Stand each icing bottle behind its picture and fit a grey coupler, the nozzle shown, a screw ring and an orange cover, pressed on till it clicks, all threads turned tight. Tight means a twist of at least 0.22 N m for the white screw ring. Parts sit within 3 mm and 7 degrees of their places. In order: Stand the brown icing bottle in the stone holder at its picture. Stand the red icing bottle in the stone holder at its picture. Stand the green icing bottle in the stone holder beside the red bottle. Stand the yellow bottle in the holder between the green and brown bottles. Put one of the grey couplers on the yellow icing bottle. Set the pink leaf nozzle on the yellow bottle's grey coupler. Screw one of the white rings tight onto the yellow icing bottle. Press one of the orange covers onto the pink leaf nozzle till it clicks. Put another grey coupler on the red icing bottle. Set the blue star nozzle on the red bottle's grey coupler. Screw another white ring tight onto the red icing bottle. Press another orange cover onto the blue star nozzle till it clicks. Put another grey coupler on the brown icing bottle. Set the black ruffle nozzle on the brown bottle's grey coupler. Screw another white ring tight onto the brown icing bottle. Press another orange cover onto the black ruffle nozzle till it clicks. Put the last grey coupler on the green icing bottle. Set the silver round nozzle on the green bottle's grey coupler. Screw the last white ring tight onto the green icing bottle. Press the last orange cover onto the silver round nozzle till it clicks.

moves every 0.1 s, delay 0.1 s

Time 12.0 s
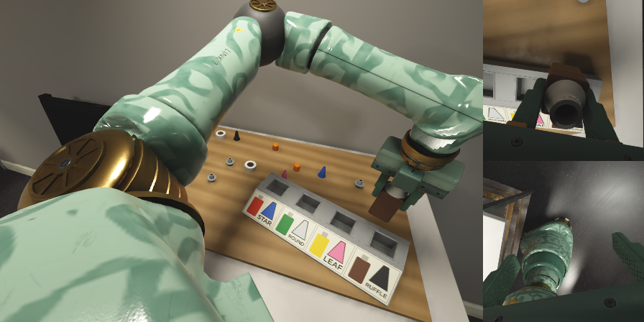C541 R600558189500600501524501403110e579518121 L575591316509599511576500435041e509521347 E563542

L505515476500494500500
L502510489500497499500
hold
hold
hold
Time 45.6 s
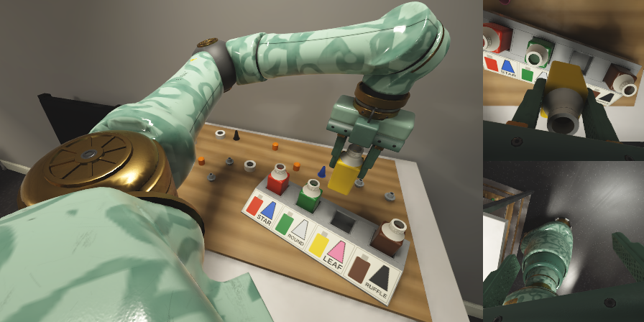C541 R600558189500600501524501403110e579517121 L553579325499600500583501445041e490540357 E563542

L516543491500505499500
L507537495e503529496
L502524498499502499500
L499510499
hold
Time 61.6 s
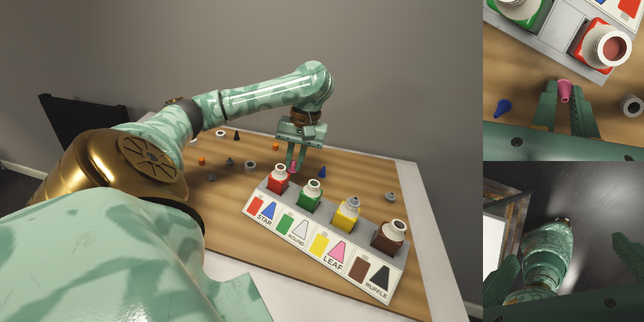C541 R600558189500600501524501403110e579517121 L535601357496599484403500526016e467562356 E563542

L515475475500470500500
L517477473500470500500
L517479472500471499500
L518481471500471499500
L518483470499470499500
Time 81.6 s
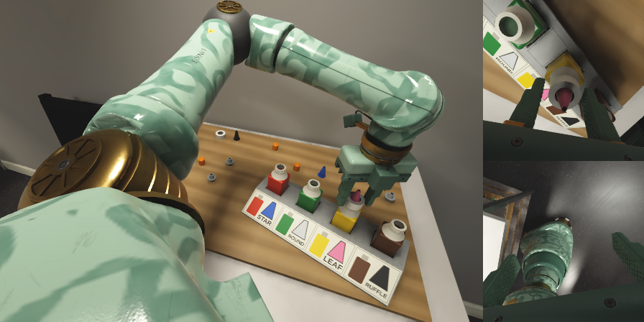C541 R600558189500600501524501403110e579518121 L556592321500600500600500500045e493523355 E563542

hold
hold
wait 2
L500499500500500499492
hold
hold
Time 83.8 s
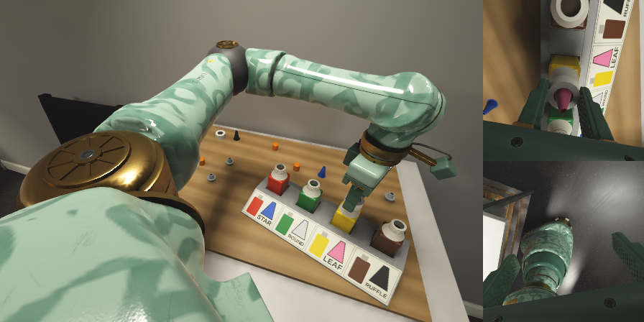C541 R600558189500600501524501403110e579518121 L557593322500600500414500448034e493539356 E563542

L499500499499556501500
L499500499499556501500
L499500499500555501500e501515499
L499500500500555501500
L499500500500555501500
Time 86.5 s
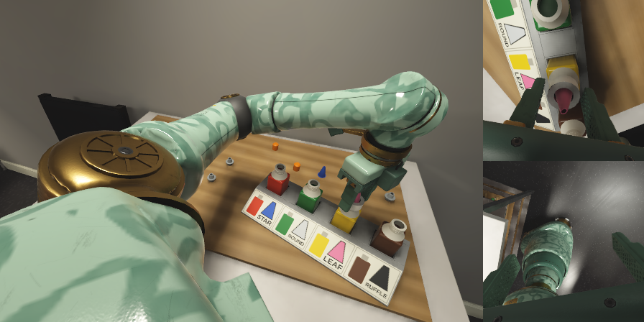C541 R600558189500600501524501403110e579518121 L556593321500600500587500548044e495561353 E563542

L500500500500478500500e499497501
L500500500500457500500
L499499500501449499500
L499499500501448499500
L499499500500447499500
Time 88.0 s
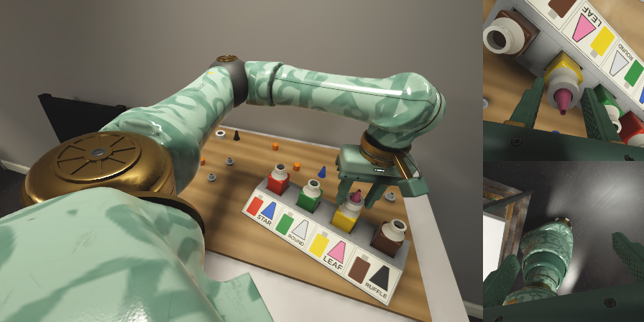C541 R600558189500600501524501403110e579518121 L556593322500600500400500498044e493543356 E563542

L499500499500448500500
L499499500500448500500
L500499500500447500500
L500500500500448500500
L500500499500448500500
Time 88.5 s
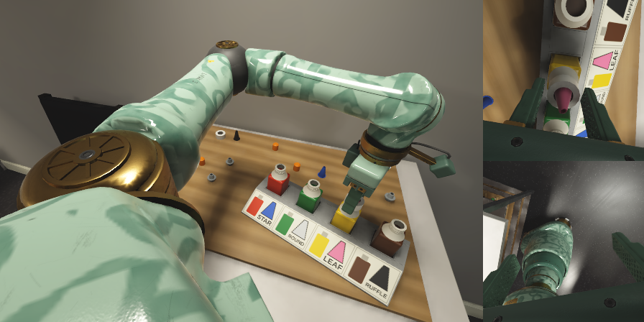C541 R600558189500600501524501403110e579518121 L556593322500600500446500416044e493537357 E563542

L499499499500448500500
L499499500500448500500
L500499500501448499500
L500499500501448499500
L499500500500448500500
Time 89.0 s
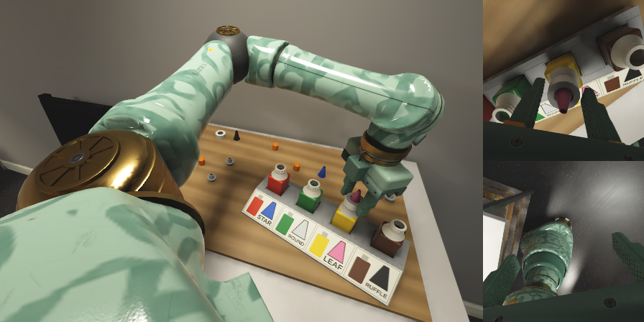C541 R600558189500600501524501403110e579518121 L556593321500600501540500408044e493531356 E563542

L499500500500448500500
L500499500500448500500
L500499499500448499500
L500499499500448499500
L499499500500451500500
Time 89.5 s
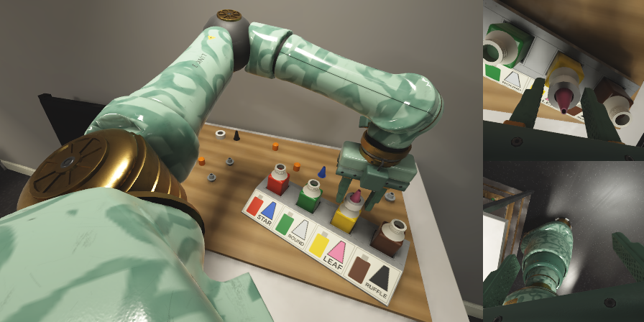C541 R600558189500600501524501403110e579518121 L556593321500600500598500482044e493525355 E563542

L499500500500470500500
L500500500500489500500
hold
hold
L499499500500501500483
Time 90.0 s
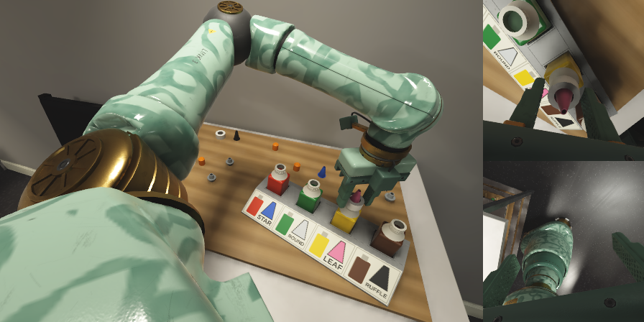C541 R600558189500600501524501403110e579518121 L556593321500600500600500509044e493523355 E563542

hold
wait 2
L500500499500500500492
hold
hold
L499500500
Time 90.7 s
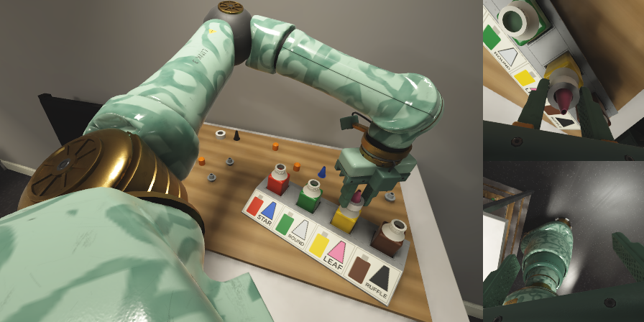C541 R600558189500600501524501403110e579518121 L556593321500600500600500509034e494523355 E563542

hold
L499500500500504500500
L499500500500522500500
L499500500500541500500
L500500500500551500500
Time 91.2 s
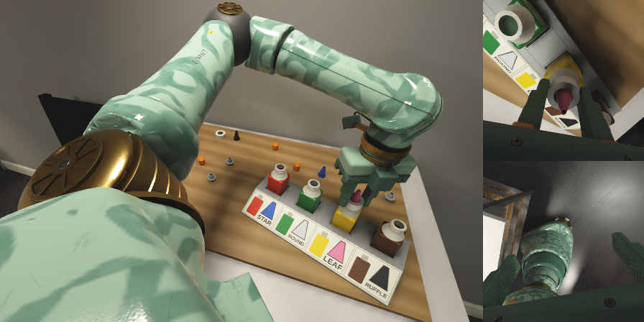C541 R600558189500600501524501403110e579518121 L556593322500600500599500487034e493526355 E563542

L500500499500553500500
L500500499500553501500
L499500500499553501500
L499500500499552501500
L499500499499553500500
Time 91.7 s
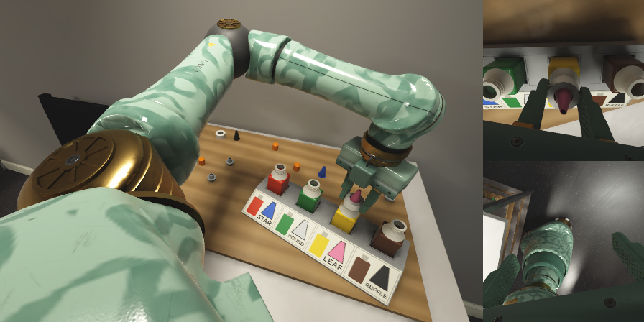C541 R600558189500600501524501403110e579518121 L556593322500600500543500410034e493532356 E563542

L499500499500553500500
L499500499500553501500
L499500499499553501500
L499500500499553501500
L499500500499553501500
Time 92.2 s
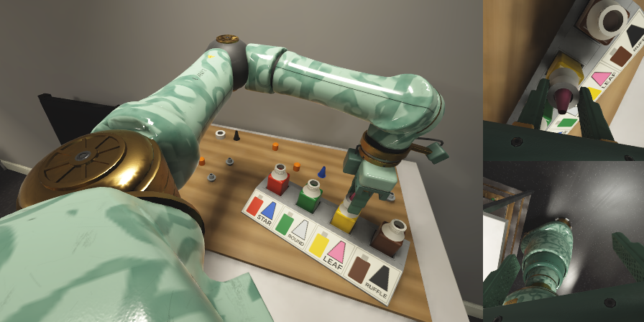C541 R600558189500600501524501403110e579518121 L556593322501600500449501414034e492537357 E563542

L499500499500553501500
L499500499500553501500
L499500499500553501500
L499500500500553501500
L499500500500553501500
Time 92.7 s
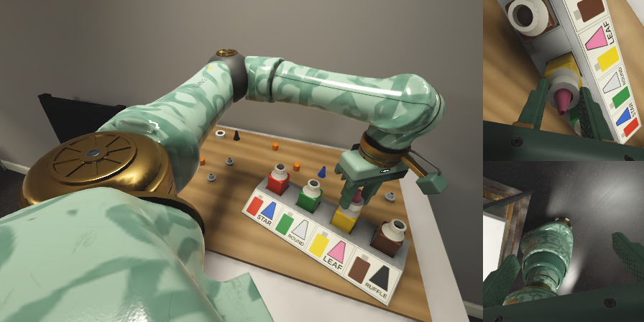C541 R600558189500600501524501403110e579518121 L557593321501600500400501496034e492543356 E563542

L499500500500553501500
L499500500500553501500
L499500500500553501500e502514498
L499500500501553501500
L499500500501553501500
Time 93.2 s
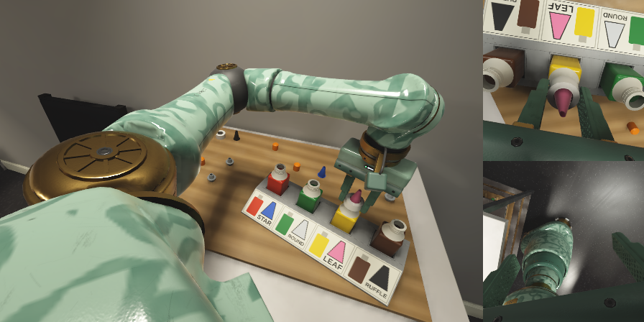C541 R600558189500600501524501403110e579518121 L556593321501600499442501581034e493550356 E563542

L499500501500553501500
L499500501500553501500
L499500500501553501500
L499500500501554500500e503515495
L499500500500553500500
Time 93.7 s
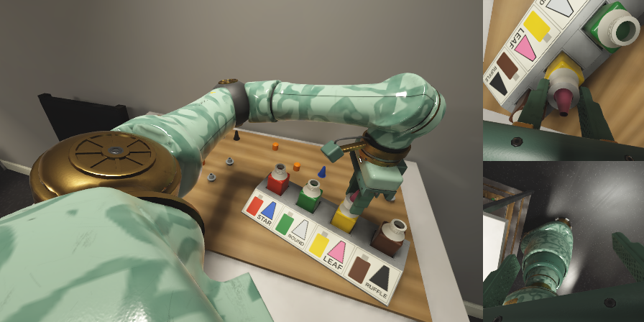C541 R600558189500600501524501403110e579517121 L556594321500600500536500593034e494557354 E563542

L500500500500552501500
L500500500500550501500
L500500500500531500500
L500499500500511500500
hold
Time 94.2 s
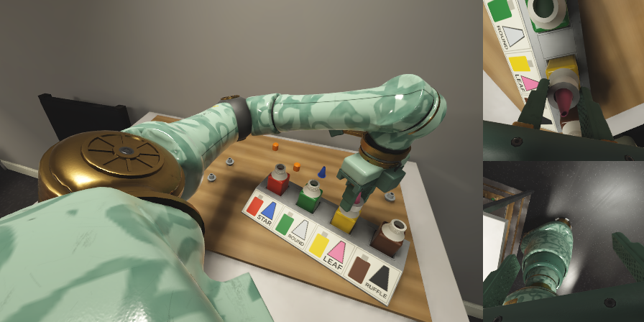C541 R600558189500600501524501403110e579518121 L556594321500600500591501542034e495562352 E563542

hold
L499499500501500499510
hold
L500499500500500500500
hold
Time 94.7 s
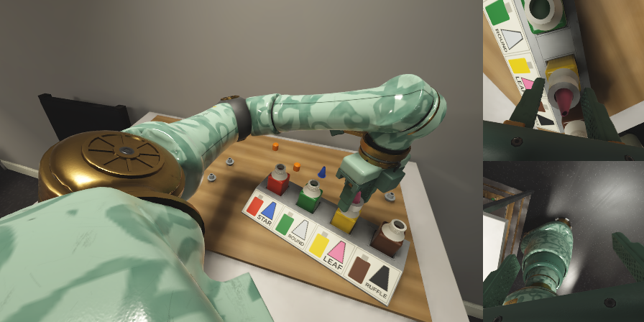C541 R600558189500600501524501403110e579518121 L556594322500600500591500542044e495562352 E563542

hold
L499500500
hold
hold
hold
L500500500500478500500
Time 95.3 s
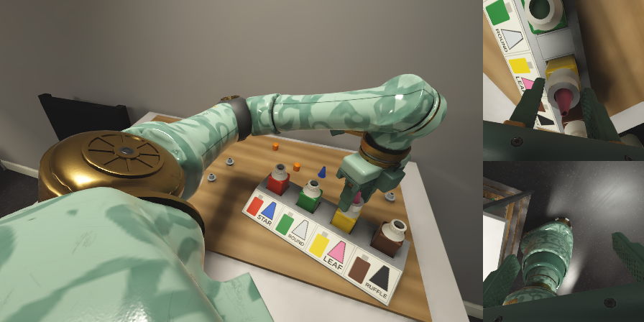C541 R600558189500600501524501403110e579518121 L556594322500600500591500542044e495562352 E563542

L500500500500456499500e498491503
L499499500500447499500
L499499499500447500500
L499499500500447500500
L500499500501447499500
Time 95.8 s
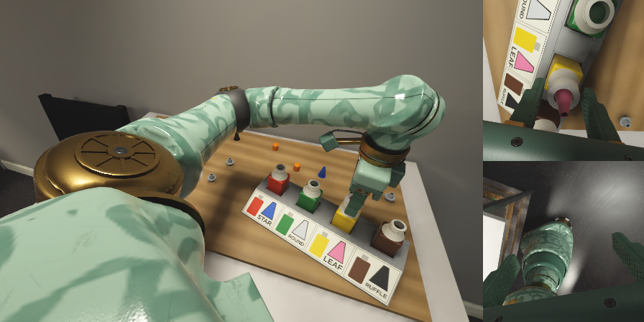C541 R600558189500600501524501403110e579518121 L556594321500600500532500595044e494555355 E563542

L499500500500447499500
L499500500500447500500
L500499499500447500500
L500499499500447500500e499491502
L499500500500447499500
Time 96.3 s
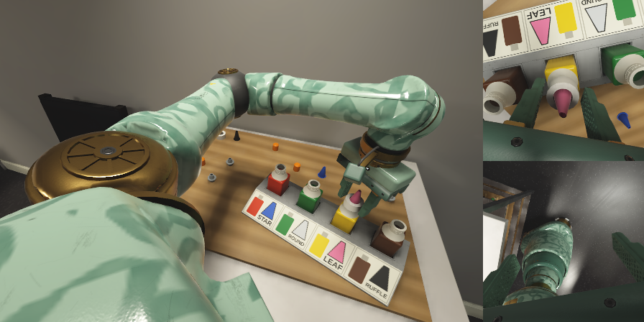C541 R600558189500600501524501403110e579518121 L557594321500600500438500579044e493548356 E563542

L499500500501447500500
L500499500500447500500
L500499500500447499500
L499499500500447500500
L499499499500448500500
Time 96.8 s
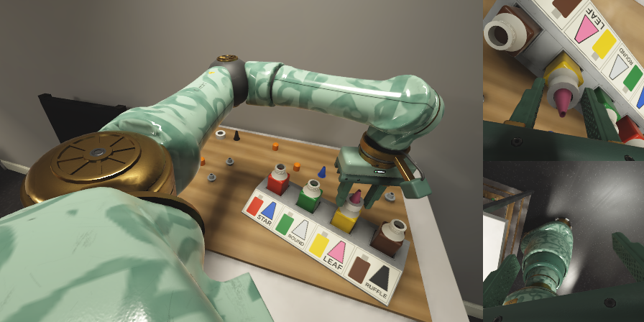C541 R600558189500600501524501403110e579518121 L556594322500600500400500491044e492542357 E563542

L500500499500447500500
L500500500500447500500
L500499500500447500500
L499499500501447500500
L499499500501447500500
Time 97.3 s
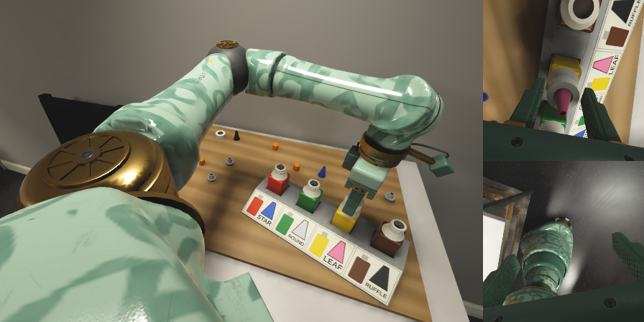C541 R600558189500600501524501403110e579518121 L556594321500600500453500412044e493536356 E563542

L500500500500447499500
L500500500500447499500
L499499500500447500500
L499499499500447500500
L500499499500447500500
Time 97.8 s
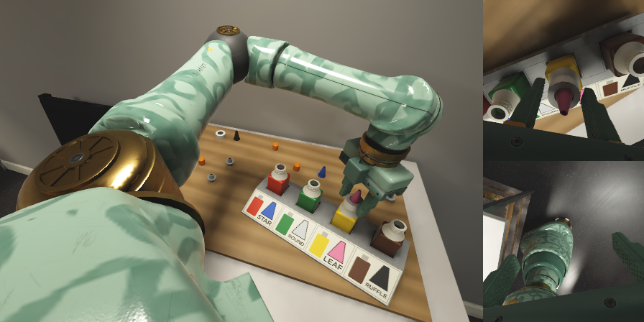C541 R600558189500600501524501403110e579518121 L556594321500600500548500412044e493530356 E563542

L500500500500447499500
L500500500500447499500
L499499500500447500500
L499499500500451500500
L500499500500469500500
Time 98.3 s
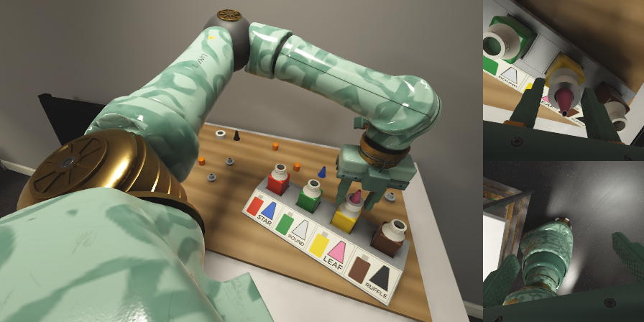C541 R600558189500600501524501403110e579518121 L556594321500600500600500492044e493525355 E563542

L500500499500489500500
hold
L499500500
L499499500500500500483
hold
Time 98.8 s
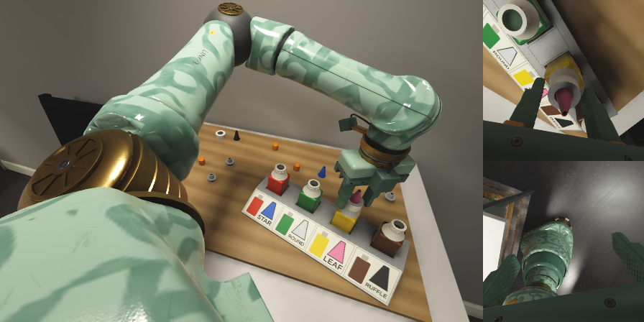C541 R600558189500600501524501403110e579518121 L556594321500600500599500510044e493524355 E563542

hold
hold
hold
L499500500500501500492
hold
hold
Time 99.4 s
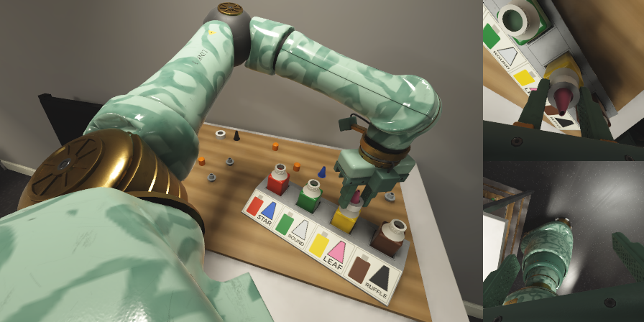C541 R600558189500600501524501403110e579518121 L556594321500600500600500510034e493524355 E563542

L500500500500522500500
L500500500500544500500
L500500500500552500500
L499500500500552500500
L499500500500553500500
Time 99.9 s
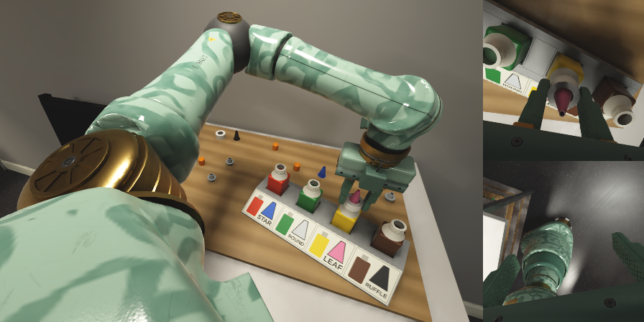C541 R600558189500600501524501403110e579518121 L556594321500600500582500443034e493528356 E563542

L500500500500554500500
L500500500500553500500
L499500500500553501500
L499500499499553501500
L499500499499553501500
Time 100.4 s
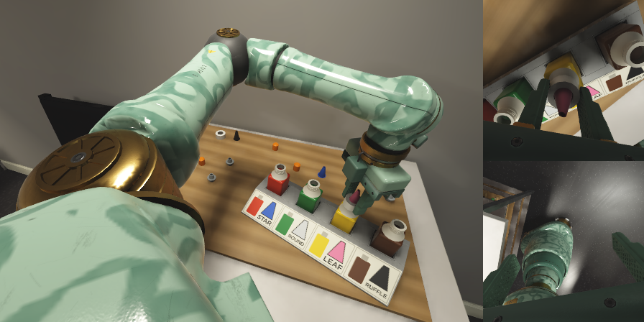C541 R600558189500600501524501403110e579518121 L556594322500600500497500400034e493534356 E563542

L499500499499553501500
L499500499499553501500
L499500499500553501500
L499500499500553501500
L499500499499553501500
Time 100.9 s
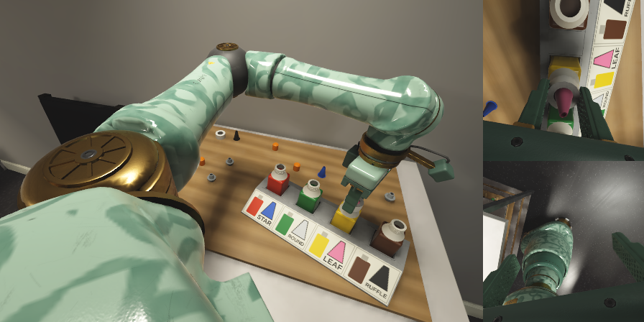C541 R600558189500600501524501403110e579518121 L557594321501600501415501448034e492540357 E563542

L499500500499554501500
L499500500500553501500
L499500500500553501500
L499500500500553501500
L498500500500553501500
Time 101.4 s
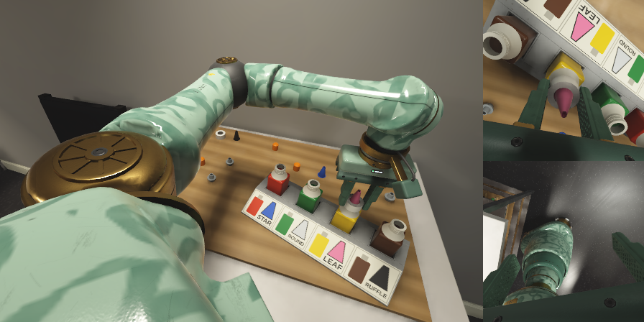C541 R600558189500600501524501403110e579518121 L557594321501600499410501543034e492546356 E563542

L498500500501553501500
L499500500501553501500
L499500500501554501500e503515497
L499500501500554501500
L499500501500553501500
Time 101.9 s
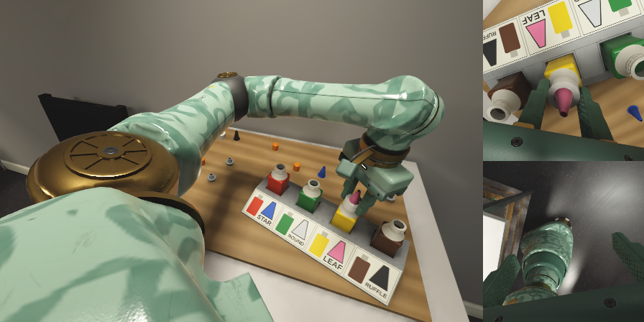C541 R600558189500600501524501403110e579518121 L556594321500600499487501599034e493553355 E563542

L499500500501553501500
L499500500501553500500
L500500500500553500500
L500500500500553501500
L500500500501549500500e503515494
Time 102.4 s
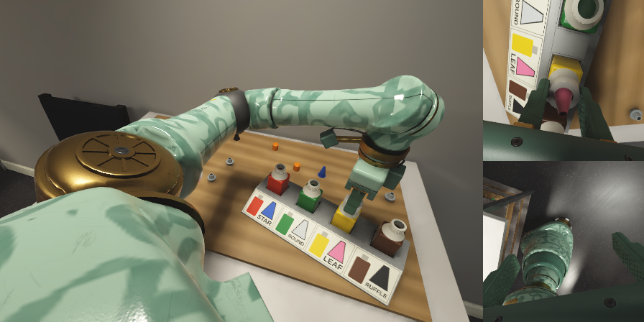C541 R600558189500600501524501403110e579518121 L556594321499600499575501566034e494559353 E563542

L500500500500532500500
L499500500500514500500
hold
hold
L500500500500506500500
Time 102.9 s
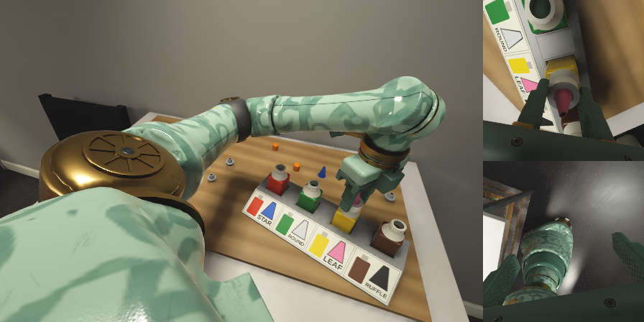C541 R600558189500600501524501403110e579518121 L556595322500600500590500543035e495562352 E563542

L500500500500510500500
hold
L499500500500503500500
hold
hold
L500500500500501500514
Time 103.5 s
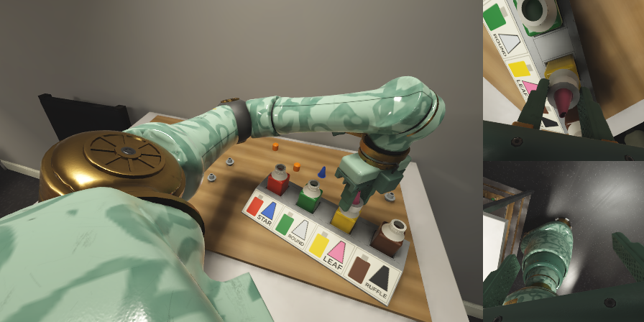C541 R600558189500600501524501403110e579518121 L556595322500600500594500535035e495563352 E563542

hold
hold
L499499499
hold
hold
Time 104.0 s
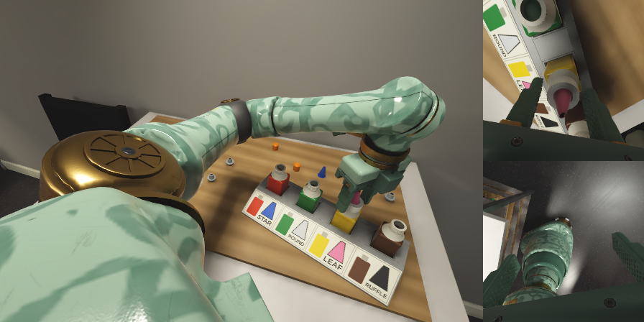C541 R600558189500600501524501403110e579518121 L556595321500600500594500534049e495563352 E563542

hold
L500492500
L500484502500499500500
L497480508500489500500
L493481516500478500500
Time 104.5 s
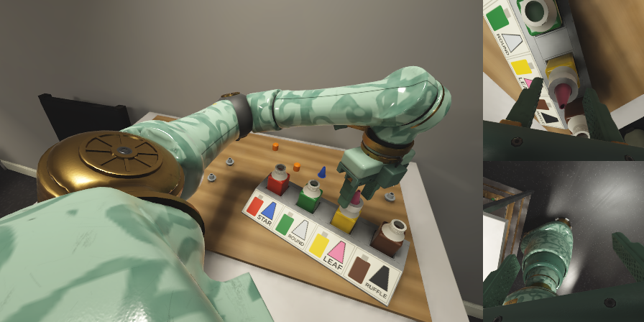C541 R600558189500600501524501403110e579518121 L556589323500600500592500540049e495558354 E563542

L489488526500466500500
L486497534500458500500
L485503538500454499500
L485505539500453499500
L485505538500453500500
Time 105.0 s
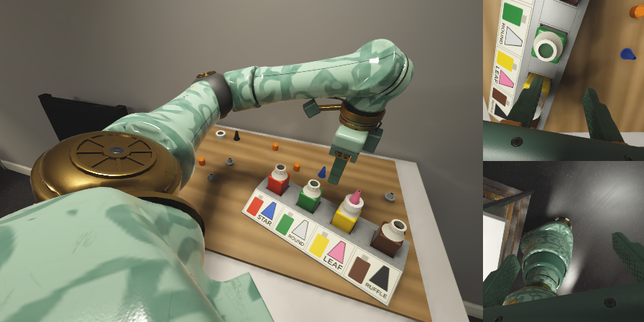C541 R600558189500600501524501403110e579518121 L549588341500600499538500593049e481551358 E563542

L486506537501453500500
L486507537501454500500
L485507537501454500500
L485508538501453500500
L486508537501454500500
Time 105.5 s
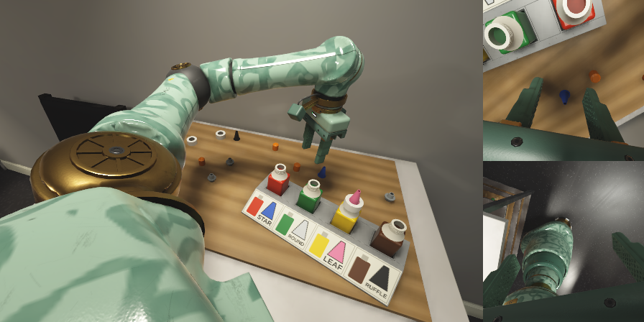C541 R600558189500600501524501403110e579518121 L542592361500600500453500588049e470548359 E563542

L486509537500453500500
L486510537501453499500
L485511536501454500500
L485512536501454500500
L486513535501454500500
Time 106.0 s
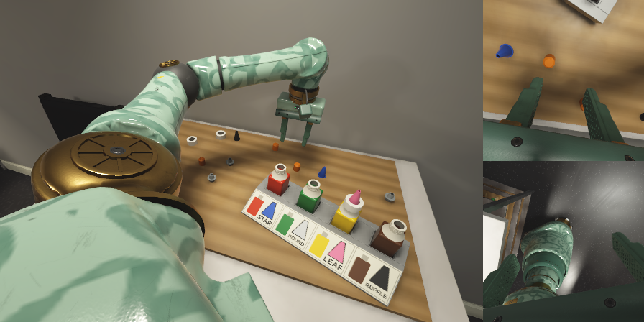C541 R600558189500600501524501403110e579518121 L534598381500600500402500519049e465547359 E563542

L487515534501455500500
L488517533501462500500
L489519529501472500500
L492518519501485500500
L496516510
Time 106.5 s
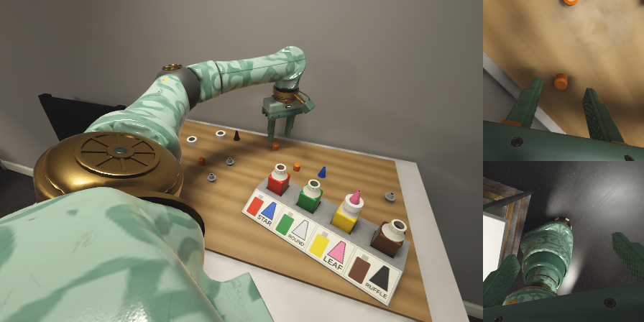C541 R600558189500600501524501403110e579518121 L528607397500600500409499459049e467550359 E563542

L499509504
hold
hold
hold
L500512499500500500486
L500523500
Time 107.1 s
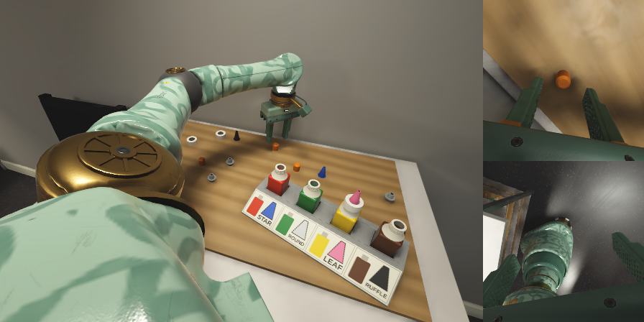C541 R600558189500600501524501403110e579518121 L528610398500600500408500460049e467551359 E563542

L500523500
L500515500500500499500
L500507499
hold
hold
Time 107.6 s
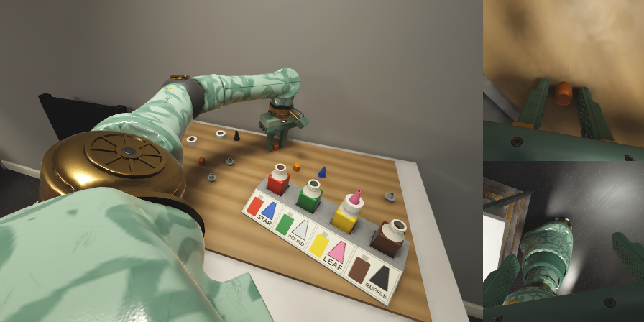C541 R600558189500600501524501403110e579518121 L528619398500600500409500460035e468554358 E563542

L499500500
L499500500500500500466
hold
hold
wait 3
L501488497
